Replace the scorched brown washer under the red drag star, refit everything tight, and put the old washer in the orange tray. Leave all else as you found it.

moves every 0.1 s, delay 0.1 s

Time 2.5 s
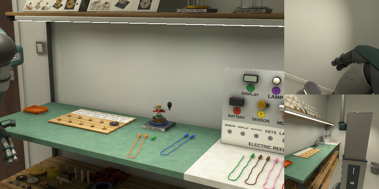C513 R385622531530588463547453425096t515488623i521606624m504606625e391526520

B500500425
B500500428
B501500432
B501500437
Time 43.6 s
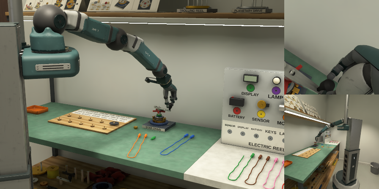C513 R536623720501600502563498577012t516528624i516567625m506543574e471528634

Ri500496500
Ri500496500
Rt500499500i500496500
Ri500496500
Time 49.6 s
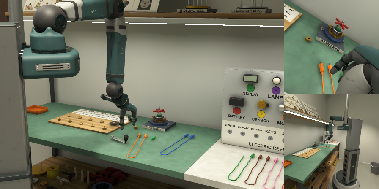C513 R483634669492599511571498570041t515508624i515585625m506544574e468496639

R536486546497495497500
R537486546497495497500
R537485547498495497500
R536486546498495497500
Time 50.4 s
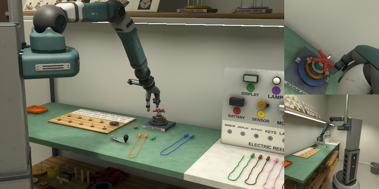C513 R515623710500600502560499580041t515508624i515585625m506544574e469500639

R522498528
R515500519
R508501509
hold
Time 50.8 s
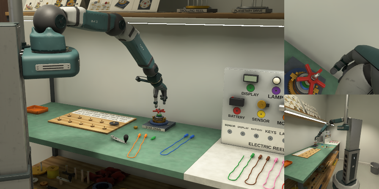C513 R524622721501600501559499581041t515508624i515585625m506544574e469513639

hold
hold
R500506500
R501512500
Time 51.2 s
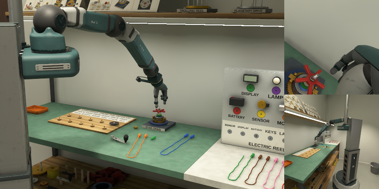C513 R524623721501600502559498581041t515508624i515585625m506544574e469515639

R501517500
R500519500
R500518500
R500515500
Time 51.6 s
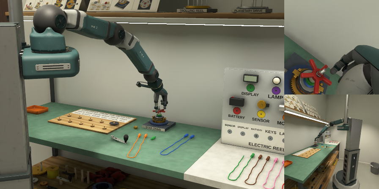C513 R524630721501600501559498581041t515508624i515585625m506544574e468523638

R499508503
R498502506500499500500
R497500507
R497500506501499499500
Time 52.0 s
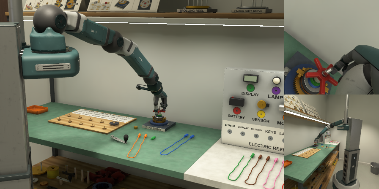C513 R523633723501600501558499581041t515508624i515585625m506544574e467531637

R496500506
R494500507500499500500
R492500508499498500500i502503500
R490500509i503504500
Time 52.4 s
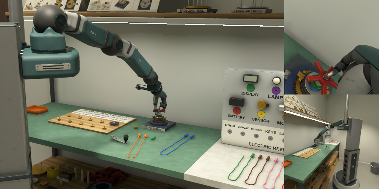C513 R523633724501600502558498581040t515508624i513582625m506544574e466534637

R486500509500497500500i504504500
R484499508i504504500
R484499504500497500500i503503500
R485501500i502501500
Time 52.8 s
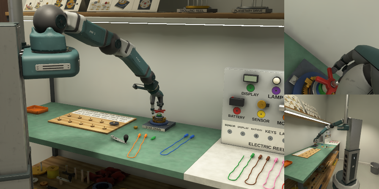C513 R518633727501600502556498583042t515508624i516587625m506544574e464533638

R490501499
R496500500500499500500
Ri500498500
hold
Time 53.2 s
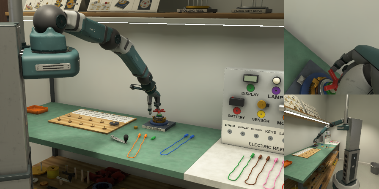C513 R515633727501600502554498584043t515508624i517588625m506544574e464528640

R498500499i499497501
R492500495i499497501
R486499489500499500500i498496501
R487499479
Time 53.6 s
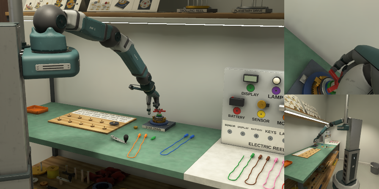C513 R513633725501600502554498584042t515508624i516588626m506544574e464526641

R493499471500501500500i499496500
R506500471500504500500i500496499
R518500476500505501500i500496499
R527499490499505501500
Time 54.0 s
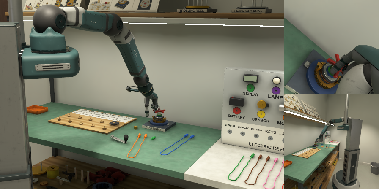C513 R512633714501600502556497583041t515508624i515584625m506544574e466514641

R531499504499503500500
R526500518i499501500
R515500528500499500500i499503500
R498500529501497500500i499504500
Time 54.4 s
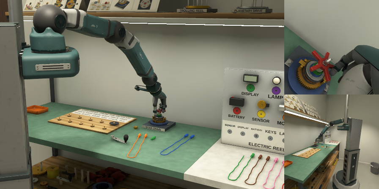C513 R523633718501600501559499581039t515508624i515581625m506544574e469521638

R484500525501496500500i500505500
R475499513501496500500
R470499499500496500500i501503500
R473500484
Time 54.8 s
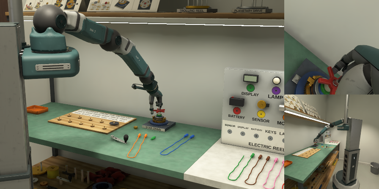C513 R516633726501600502555498584042t515508624i514586625m506544574e464530639

R482500474500500500500i501499501
R497499470500502500500
R512499472500504500500i500496501
R524500484500505500500i500495500
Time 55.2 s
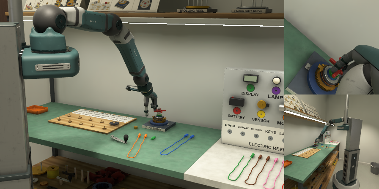C513 R511633715501600502556497583043t515508624i516589626m506544574e466514642

R531500497499504501500i500496500
R529500513
R521499524i499500500
R505499528501498500500i499502499
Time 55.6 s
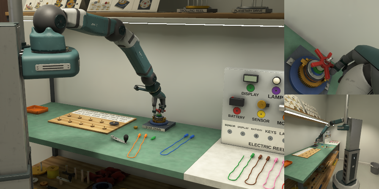C513 R522633717501600501559499581040t515508624i516582626m506544574e469519638

R490499528501496499500i499503499
R478500519501495499500i500504499
R471500506501496500500i500504500
R472500490
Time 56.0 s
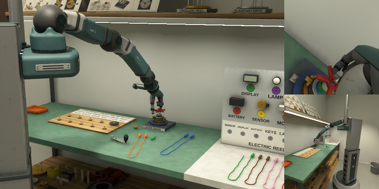C513 R517633726501600502555498584041t515508624i514585625m506544574e465530639

R477499477500499500500
R490499470499501500500
R505500470499503500500i501496501
R520500479500505500500
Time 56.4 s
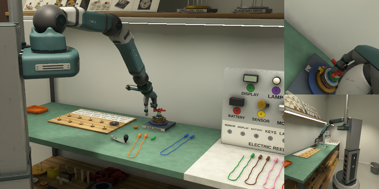C513 R510632716501600502555498583043t515508624i515589625m506544574e465514642

R529500491500505501500i500496500
R530500506i499497500
R525500519500501500500
R512499528500499500500i499501500
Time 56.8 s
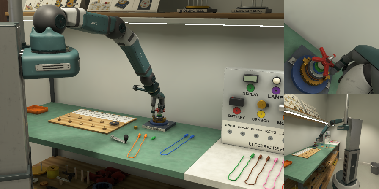C513 R521632715501600502559498580039t515508624i516582626m506544574e469517639

R498499530500497500500i500503500
R483499522500496500500i500504500
R473500512501495499500i500504500
R470500498501496499500i501503500
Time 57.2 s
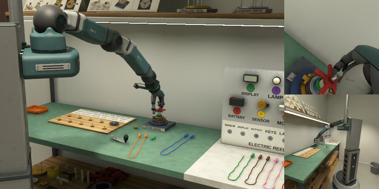C513 R518632726501600501556499583041t515508624i514585626m506544574e465530638

R474500483
R485499473500501500500
R499499469499503501500
R514499475499504501500i500497500
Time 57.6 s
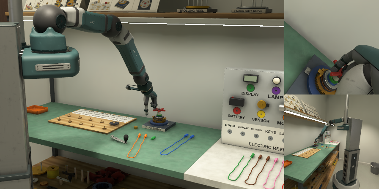C513 R510632718501600502555497584043t515508624i516589625m506544574e465515642

R525500485500505500500i500496499
R530500499500504500500i499496499
R529500513
R519499524
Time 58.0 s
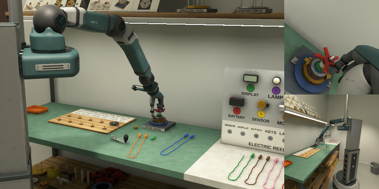C513 R520632714501600502559498580040t515508624i516582625m506544574e469515639

R507500528500498500500
R496500522i499503501
R491500514501498500500i499504501
R493499507501498499500
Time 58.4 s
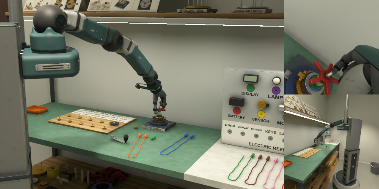C513 R522632724501600501558499582041t515508624i515585625m506544574e466530638

Ri501500500
R500500500500500500500
R500500500
hold
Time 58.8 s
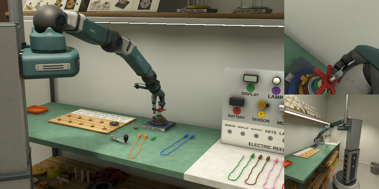C513 R521632725501600502557498582041t515508624i515585625m506544574e465531638

R500499501t500505500i500495500
R505499503
R508499504t500505500i500495500
R506500502t500504500i500495500
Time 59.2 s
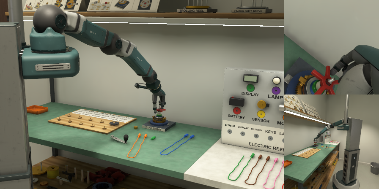C513 R522632726501600501557498582035t515512624i515581625m506544574e465533637

Rt500503500i500495500
Rt500503500i500495500
Rt500504500i500495500
Rt500504500i500495500
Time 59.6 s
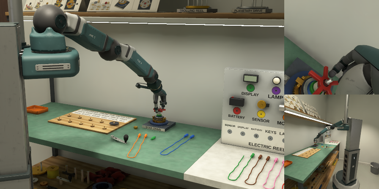C513 R523632726501600501557498582029t515516624i515575625m506544574e464539635

R500499500t500504500i500495500
Rt500504500i500495500
Rt500504500i500495500
Rt500504500i500495500
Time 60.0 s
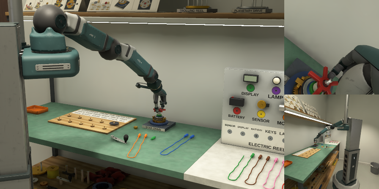C513 R523631727501600502557498582021t515520624i516569626m506544574e464539636

Rt500504500i500495500
Rt500504500i500495500
Rt500504500i500495500
Rt500505500i499500500
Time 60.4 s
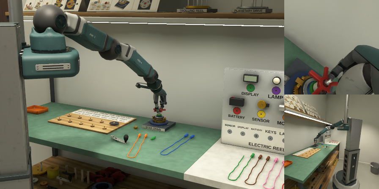C513 R523631727501600502557498582014t515525624i516565626m506544574e464539636

Rt500505500
Rt500505500
Rt500501500i500497499
Rt500504499i501492498m500500499
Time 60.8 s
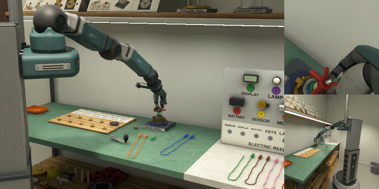C513 R523631727501600502557498582010t515529625i515565626m506544574e464539636

R500499500t501506498i502489497m500500497
R500494500t501507498
R500487500t501507498m500500497
R500483500t500509498i501490498m500500497
R498483500t501510498m500500497
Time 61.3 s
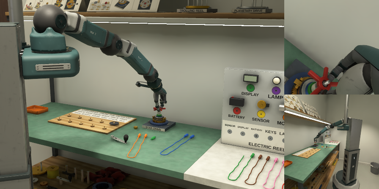C513 R523629727501600502557498582010t515528624i516562625m506544571e466532637

R490486501500499500500m500500497
R480490503500497500500m500500497
R465495506500495500500
R453498508500493501500i502490497m500500497
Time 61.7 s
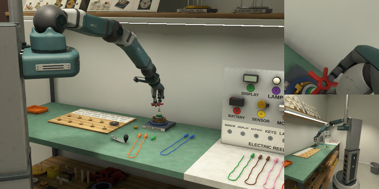C513 R519623727502600502555498583009t515529624i515562626m507544568e466519641

R445504509499492501500
R440509509500491500500t501510497m500500497
R439512509500491500500t501511497i501489497m500501498
R439513510500491501500t501512496i501488496m500501498
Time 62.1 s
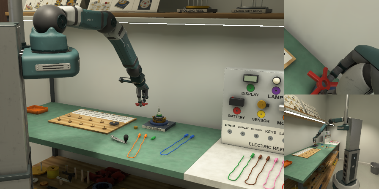C513 R496625731501600502545498589009t515529625i516562626m507544565e457510646

R438514510500490501500
R437515509500490500500t501513497i502487496
R439514510500490500500t501513497
R439514510500490500500
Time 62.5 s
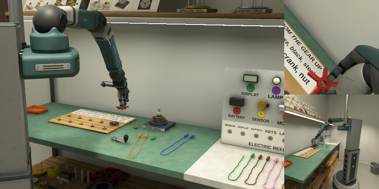C513 R469631735501600502531498595010t515529624i515562626m507545563e446511651

R438513510500490500500
R439514509500490500500
R444514509500491500500
R451516507500492501500
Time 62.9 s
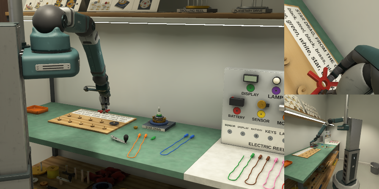C513 R443637739501600502516498599010t515529624i515562626m507545563e433516654

R465515505500494501500
R478513503
R489507501
R496502500501499500500
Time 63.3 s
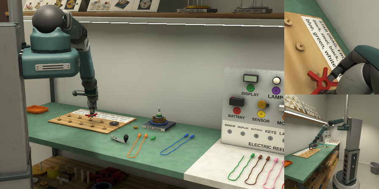C513 R428644742500600501508499600010t515529624i515562626m507545563e425525654

hold
hold
R502500492
R505500483500501500500
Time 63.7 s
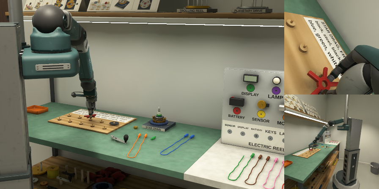C513 R427644742500600502507498600010t515529624i515562626m507545563e425526654

R507499476500502500500
R508499471
R508500470500502500500
R508500471
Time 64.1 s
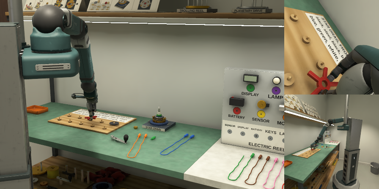C513 R429644732500600502509498600010t515529624i515562626m507545563e426517655

R507500475499502500500
R506499480
R503500488
hold
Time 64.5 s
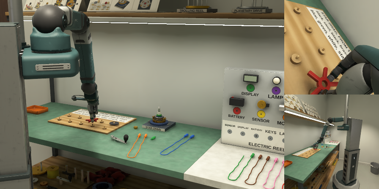C513 R432644721500600502511498599010t515529624i515562626m507545563e429511655

hold
hold
R501505500
R501511500
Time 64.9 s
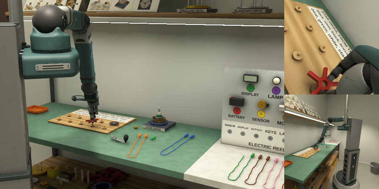C513 R432644720500600502511498599010t515529624i515562626m507545563e429511655

R500514500
R500513500t501510497i501491497
R500507500t500504499i500497499
Rt500499500i500501500
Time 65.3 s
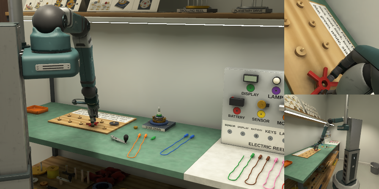C513 R433650720500600502511498599010t515529624i515562626m507545563e429517655

Rt500497500i500503500
Rt500495500i500504500
Rt500488500i500514500m500499505
Rt500492500i500511500m500499504
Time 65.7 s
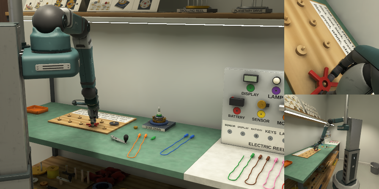C513 R433650720500600502511498599014t515526624i515565626m507545563e429517655

Ri500507500m500499508
Rm500499507
Rm500500506
R500499500
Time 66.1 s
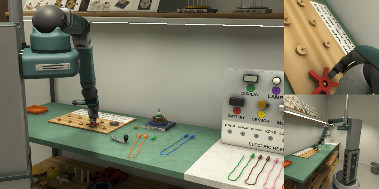C513 R433650720500600502511498599026t515518624i515576626m507543571e429517655

R500491500
R502482500500501500500
R512476500500503500500m500500501
R525474501500505500500t500495500i500505500
